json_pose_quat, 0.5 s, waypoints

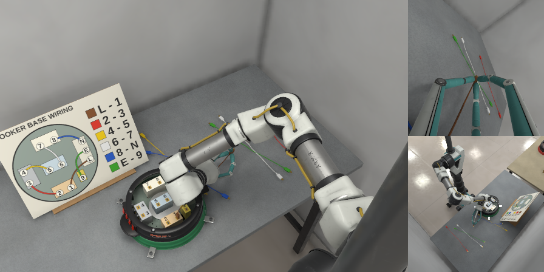R 590 -289 75, 38 -83 -40, -70 -54 46, 8, tips 0 -10 199, 9 5 200, -9 5 200. Base. Camera -43 218 1127, 54 -34 -77, -52 -85 1
{"arm": {"position": [0.590, -0.289, 0.075], "rotation": [0.404, 0.797, -0.254, 0.369], "gripper": 0.008, "thumb": [0.000, -0.010, 0.199], "index": [0.009, 0.005, 0.200], "middle": [-0.009, 0.005, 0.200]}, "base": [0.000, 0.000, 0.000]}

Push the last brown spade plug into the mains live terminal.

{"arm": {"position": [0.591, -0.288, 0.089], "rotation": [0.426, 0.779, -0.247, 0.387], "gripper": 0.007, "thumb": [0.000, -0.010, 0.200]}}
